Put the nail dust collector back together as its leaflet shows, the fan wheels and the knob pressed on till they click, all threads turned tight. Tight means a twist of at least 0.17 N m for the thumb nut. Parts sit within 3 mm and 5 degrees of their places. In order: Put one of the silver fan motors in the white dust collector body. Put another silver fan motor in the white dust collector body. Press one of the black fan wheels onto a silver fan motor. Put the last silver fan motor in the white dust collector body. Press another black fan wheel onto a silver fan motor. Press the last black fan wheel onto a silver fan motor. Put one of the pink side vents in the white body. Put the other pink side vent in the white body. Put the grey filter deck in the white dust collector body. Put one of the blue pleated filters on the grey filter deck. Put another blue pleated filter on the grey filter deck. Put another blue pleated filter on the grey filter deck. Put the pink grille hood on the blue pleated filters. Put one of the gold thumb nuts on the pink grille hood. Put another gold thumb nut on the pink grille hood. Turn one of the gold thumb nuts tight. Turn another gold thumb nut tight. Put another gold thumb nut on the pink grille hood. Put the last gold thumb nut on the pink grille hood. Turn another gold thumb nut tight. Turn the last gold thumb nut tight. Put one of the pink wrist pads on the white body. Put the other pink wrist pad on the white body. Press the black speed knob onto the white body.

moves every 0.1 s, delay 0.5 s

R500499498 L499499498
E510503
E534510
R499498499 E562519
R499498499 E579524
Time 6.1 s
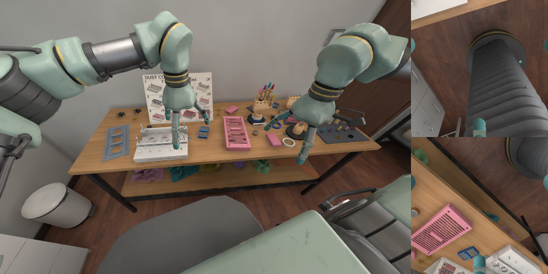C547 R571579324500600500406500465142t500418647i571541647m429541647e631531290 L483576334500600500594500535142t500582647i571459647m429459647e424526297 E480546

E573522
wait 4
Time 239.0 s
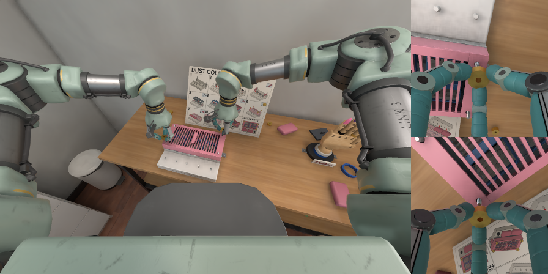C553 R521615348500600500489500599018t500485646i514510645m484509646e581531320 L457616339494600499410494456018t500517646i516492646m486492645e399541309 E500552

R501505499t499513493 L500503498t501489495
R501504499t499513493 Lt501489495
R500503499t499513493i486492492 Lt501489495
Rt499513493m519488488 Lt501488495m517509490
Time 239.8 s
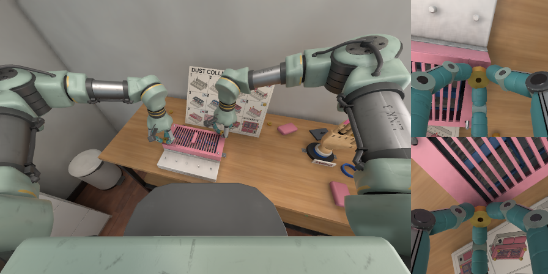C553 R521620348500600500489500599018t500485645i514509645m484510646e580534321 L457620339494600499410494456018t500517645i516492646m486492645e399543310 E500552

Rt499513493 Lt501487494i480511488m519510488
Rt499513493m520488488 Lt501485492i477512486m522511486
Rt499513493 Lt501483491i475513484m524512484
R499498498t499513493 Lt501482491i474514483m525513483
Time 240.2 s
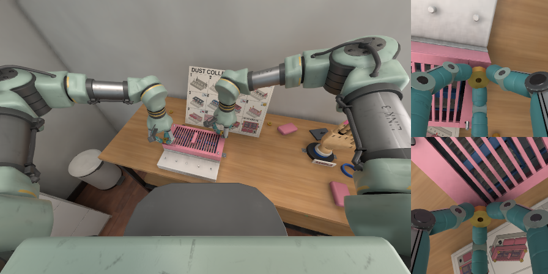C553 R521620348500600500489500599018t500485645i514509645m484509646e580534321 L457621339494600499410494456018t500517646i516491646m486492646e399543309 E500552

Rt499513493 Lt501483491
Rt499513493i486493493 Lt501483491
Rt498514493i485492492m521487487 Lt501483491
Rt498516491i482490490m523486485 Lt501483491
Rt498518490i480489488m526485483 Lt501483491
Rt498519489i479488486m527484481 Lt501483491
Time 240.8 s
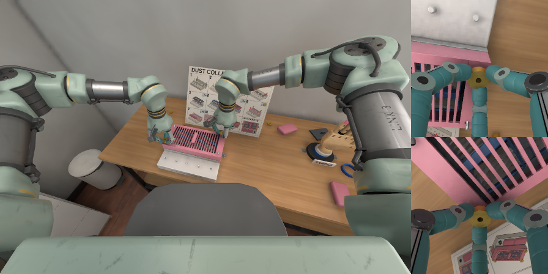C553 R521620348500600500489500599018t500485645i514509645m484509646e580534321 L456621339494600499410494456017t500516646i515491646m486492646e399543309 E500552

R500500499t498519489 L501499499500500498500t501483490
R501502500t498519489i479489487m526484482 L501501498501500495500t501483490
R502503500500512500500t498519490m525485483 L501501498501512494500t501483490m525512483
R502502500500534501500t498518490 L501501498501534495500t501483491
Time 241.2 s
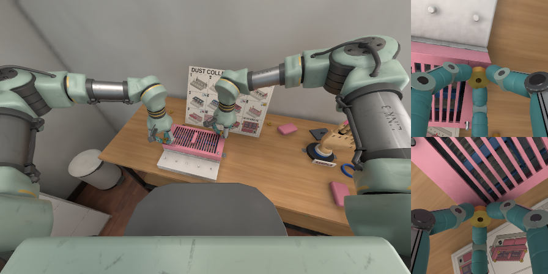C553 R521620348500600500489500599017t500485645i514509646m484509646e580534321 L456621339494600499410494456017t500516646i515491646m486492646e399543309 E500552

R501500500500557501500t498519490 L501501498500557497500t501483491
R501500500500572501500t498519489m526484482 L501501498500572499500t501483491i475516482e503489501
R501500500500578500500t498519489 L501501498499579500500t501483491m526510483
R502500500500580500500t498518490m525484483 L501501498499581500500t501483491
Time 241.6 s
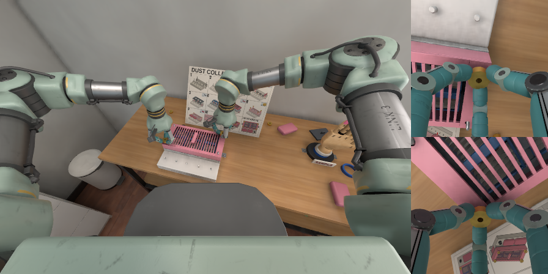C553 R521621348500600500490500600017t500485645i514509645m484509646e580534321 L457621339497600500410497457017t500517645i515491646m486493646e397544308 E500552

R502500499500581500500t498519490 L501501498499582500500t501483491
R502500499500582500500t498519489m526484482 L501501498500582500500t501483491
R502500499500582500500t498519490i479491488m526483482 L501500498500583500500t501483492i476516483m526509484e507486502
R502500499500582500500t498519489 L501500498500583500500t501483492
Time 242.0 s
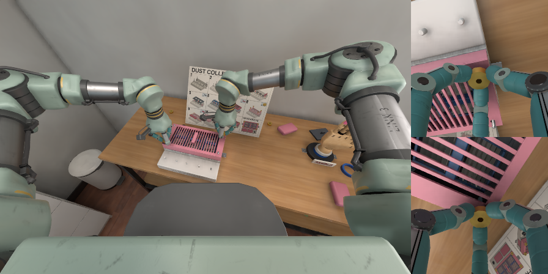C553 R521621348500600500549500587017t500485645i514508645m485510646e581537321 L457621339500600501401500517017t500516645i514491645m485494645e397542308 E500552

R502500498500582500500t498519489i478491487m525483482 L500500498500583501500t501483492i477515484
R502500498500582500500t498519489 L500501498500582501500t501483491i476515483
R502500498500582500500t498519490m524483483 L500501498500582501500
R501500497500582500500t498519489i478492487m525483482 L500501498500582501500
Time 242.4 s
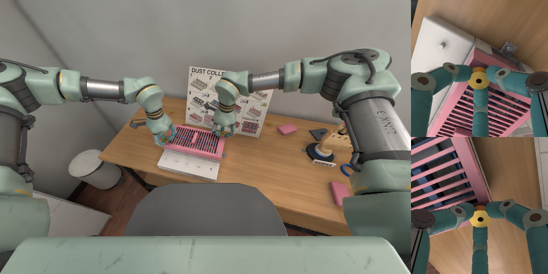C553 R521621349500600500597500523017t500485645i515508645m485510646e582540321 L457621339500600500446500584017t500516645i515491645m486493645e398538308 E500552

R501500497500582500500t498519489 L500500499500583500500
R501500497500581500500t498519489 L500500499500583500500
R500500497500581501500t498519490 L500500499500583500500e508490502
R500500497500581501500t498519489 L500500499500582501500t501484492m526510484
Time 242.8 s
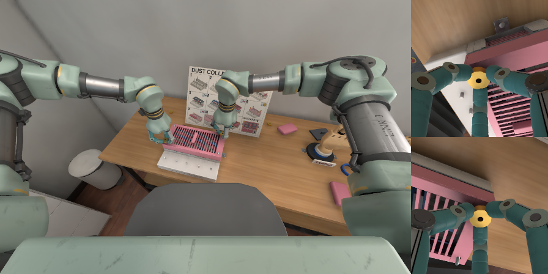C553 R521621349500600500582500443017t500485645i515508645m485510646e583543321 L457621339500600500526500597017t500516645i515491646m486493645e400534309 E500552

R500500497500582501500t498519489 L500500499500582501500t501484492
R500500497499582500500t498519489i478492488m525483482 L500500500500582501500t501484492
R499500497499582500500t498519489 L500500500500583500500t501484492
R499500498499581500500t498519489i478493488m524483483 L500500500500583500500t501484492
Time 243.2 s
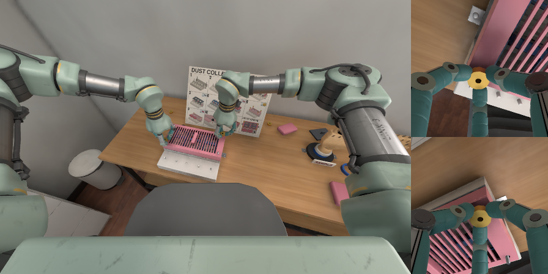C553 R521621349500600501514501401017t500485645i515508645m485509646e584547321 L457621339500600500589500546017t500516645i515491646m486493645e401531309 E500552

R499500498500581500500t498519489 L501500500500583500500e502503502
R499500498500581500500t498519489 L501500500500583500500
R499500499500581500500t498519489 L501500500500583500500
R499500499500582501500t498519489m524484483 L501500500500583500500t501484492i475517482m526510483
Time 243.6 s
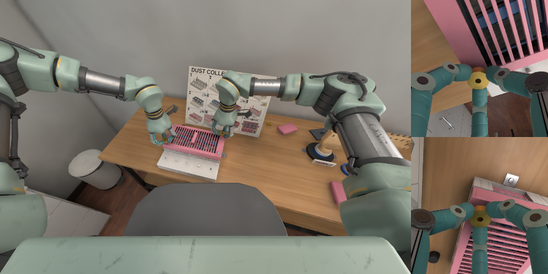C553 R521621349500600500436500423017t500485645i515508645m485509646e585552321 L457621339500600500594500466017t500516645i515491646m486492645e403528309 E500552

R499500499500571501500t499510495i489496495m513492493 L501500500500583500500
R499500500500552501500t500501500i500499500m501500500 L502500500500583500500
R499500500500531500500t500499500i501501500m499501500 L502500499500572500500t501492496i486509492m514505493
Rt500498500i502502500m498501500 L502500499500552500500t500499500i499500500m500500501
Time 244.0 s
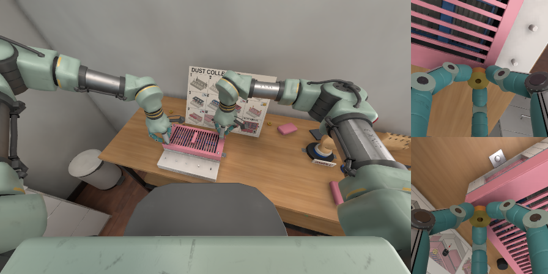C553 R521621349500600500400500495017t500485645i514508645m484509646e586558321 L457621339500600500538500407017t500516645i515491646m486492646e403527309 E500552

R500500499t500497500i502503500m497501500 L502500499500531500500t500501500i501499500m499499500
Rt500493500i505504500m494503500 Lt500502500i503499500m499498500
Rt500492500 L501501499500507500500t500503499i504499499m498497499
Rt500494500 L501500499t500506500i506497500m495495500
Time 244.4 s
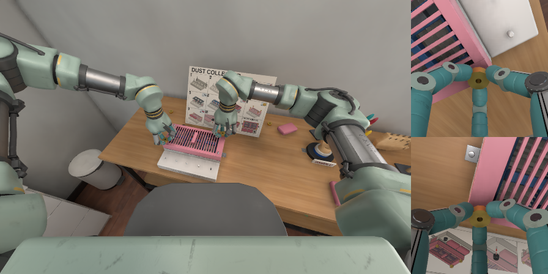C553 R521621349500600500416500555020t500483646i516508646m484510646e586563320 L457621339500600500458500409018t500516645i515491646m486492646e404526309 E500552

Rt500498500i502501500 Lt500508501i505497501m494495500
Lt500505501m496497500
Ri501501501
R500499499500487500500 L500498499501488500500
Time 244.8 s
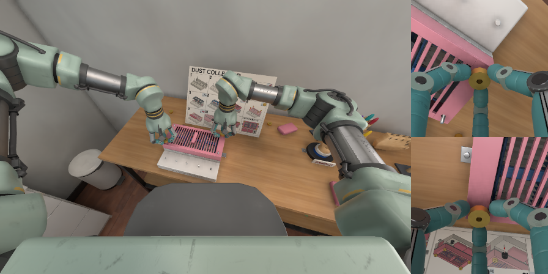C553 R521621348500600500419500559032t500476646i520512646m479512646e585563320 L457621339500600500435500424024t500520646i517490646m482491646e405525309 E500552

R500499499500465500500 L500499499501466500500
R500499499500443500500 L500499499501443500500
R500498499501429500500 L500499498500428500500e498506501
R501498499500422500500 L500499498500422500500
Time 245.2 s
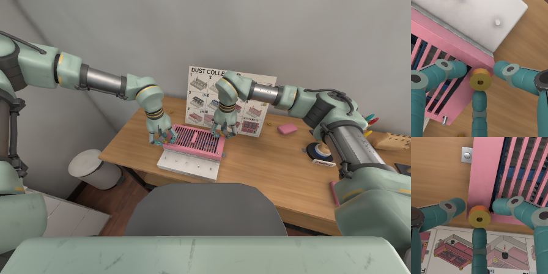C553 R521621348500600500419500559036t500474646i522513646m477513646e585563320 L457621339500600500435500424036t500526646i522487646m477487646e405525309 E500552

R501498499500420500500 L501498499500420500500
R501498499500419500500 L501499499500419500500
R500499499500419500500 L500499499500418500500
R500499499500419500500 L500499499500418500500
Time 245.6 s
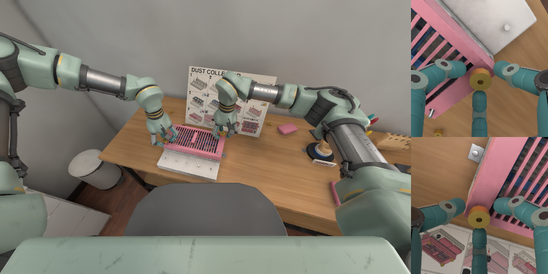C553 R521621348500600500402500520037t500474646i523514647m477513646e585560320 L457621339500600500472500404036t500526646i522487646m477487646e404527309 E500552

R500499499500418500500 L500498499501418500500
R500498499500418500500 L500499499501418500500
R500498499500418500500 L500499498501418500500e496509500
R500498499500419500500 L501499499500419500500
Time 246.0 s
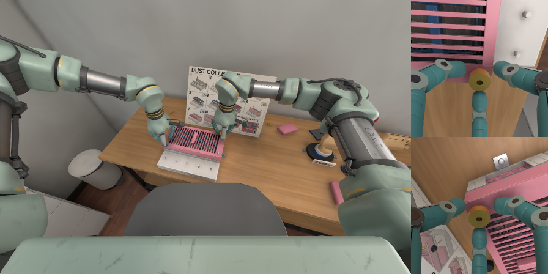C553 R521621348500600500419500442037t500474646i523514647m477513646e585554321 L457621339500600500551500414036t500526646i522487646m477487646e403529309 E500552

R501499499500419500500 L501499498500419500500
R501499499500419500500 L501499499500419500500
R501499499500418500500 L500498499501418500500
R501499499500418500500 L500498499501418500500
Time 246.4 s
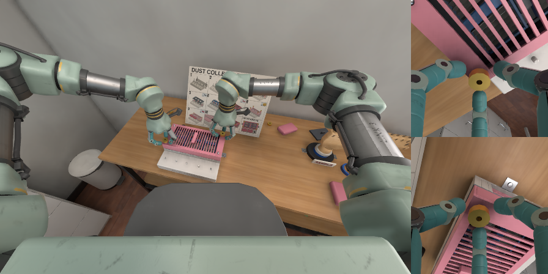C553 R521621348500600500489500401037t500474646i523514647m477513646e585549321 L457621339500600500598500480036t500526646i522487646m477487646e401532309 E500552

R500499498500418500500 L500499499501418500500
R500498499500418500500 L501499499500418500500
R500498499500418500500 L500499498500418500500
R501499499500418500500 L500498499500418500500e497513500
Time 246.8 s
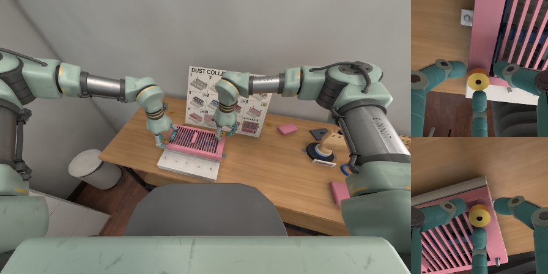C553 R521621348500600500566500424037t500474646i523514647m477513646e583544321 L457621339500600500581500559036t500526646i522487646m477487646e400535309 E500552

R501498499500419500500 L500499499500418500500
R501499499500419500500 L501499499501419500500
R501498499500419500500 L501499499500419500500
R500499499500418500500 L501498499501419500500
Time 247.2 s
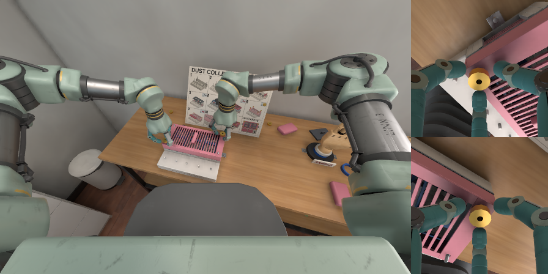C553 R521621348500600500600500498037t500474646i523514647m477513646e582540321 L457621339500600500510500599036t500526646i522487646m477487646e398539308 E500552

R500499499500418500500 L500499499500418500500
R500499499500418500500 L500499499500418500500e499516500
R501498499500418500500 L500499499500418500500
R501499499500429500500t500507501i495497500m506496501 L500499499500429500500t500492500i496502500m506503500
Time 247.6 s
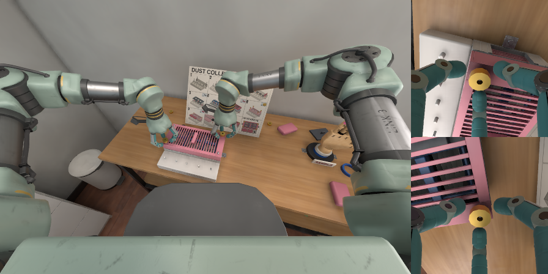C553 R521621348500600500569500572037t500474646i523514647m477513646e581537321 L457621339500600500434500575036t500526646i522487646m477487646e397543308 E500552

R501499498500449500500t500510501m509495501 L501498499501449500500t500490500m508505500
R500499499500470500500t500505500i495497500m504498500 L501499498500469500500t500495500i496502500
Rt500504499i495497499m505498499 Lt500499500i496503500m503502500
R500499499500494500500t500505498i495497498m506497497 L501499498500494500500t500501500i496503500m502501500
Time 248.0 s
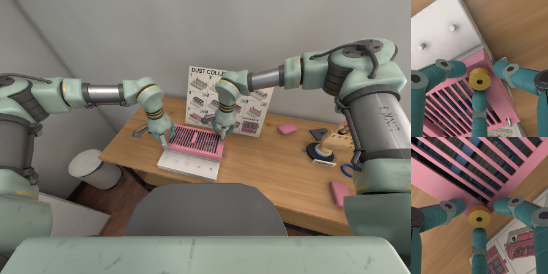C553 R521621349500600500492500600037t500474646i523514647m477513646e580534321 L457621339500600500400500501036t500526646i522487646m477487646e396548308 E500552

Rt500511495i489493494m513493493 Lt500496499i497502499m504502499
Rt500512494i488493493m515492492 Lt500490496i490505495m511506495
R500498499t500514494i486492492m517491491 Lt500488495i488507493m513508493
Rt500515492i484490490m519489489 Lt500487494i486508492m516509491
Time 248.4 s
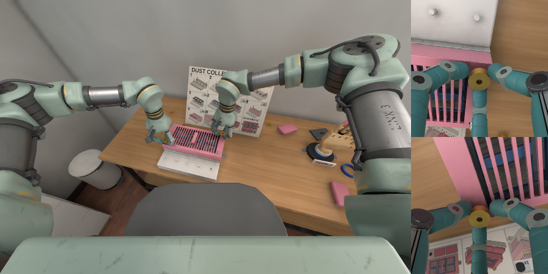C553 R521621348500600500450500587023t500481647i517510647m483510647e579533321 L457621339500600500410500457024t500520647i518489647m484491646e395551307 E500552

R500497499500512500500t500519491i480488488m523487486 L501498499500512500500t500484492i482510489m520512487
R500498499500534500500t500521489i478487485m525486484 L501498499500534500500t500485492
R500497499500557500500t500523487i475486482m527485481 L501498499500556500500
R500497499500572500500 L501498499500571500500i483509490m520511488
R500497499501579500500 L501498499500577500500e506481503
